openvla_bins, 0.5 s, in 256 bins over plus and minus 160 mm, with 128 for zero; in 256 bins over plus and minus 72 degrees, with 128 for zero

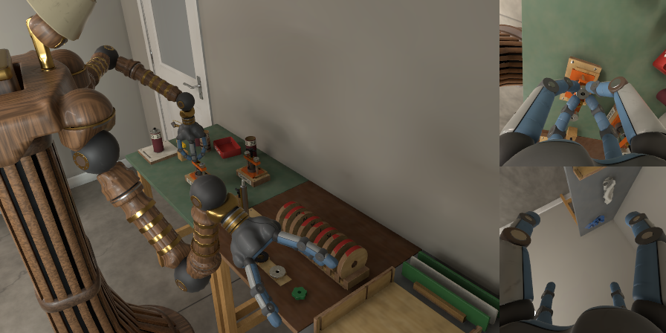R 105 255 931, 70 70 -15, 49 -62 -61, 195, tips 0 -110 179, 109 0 179, 0 109 179, -109 0 179. L -264 -47 2082, 7 86 51, -13 -50 86, 23, tips 0 21 178, 21 0 178, 0 -21 178, -21 0 178. Base. Camera 1131, -7 -86 -51

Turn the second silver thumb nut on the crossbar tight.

128 128 128 128 128 128 255 128 128 128 128 128 128 128 128 128 128 128 128 128 128 129 135 208 176 11 128 128 128 128 128 128 128 128 128 128 128 128 128 128 128
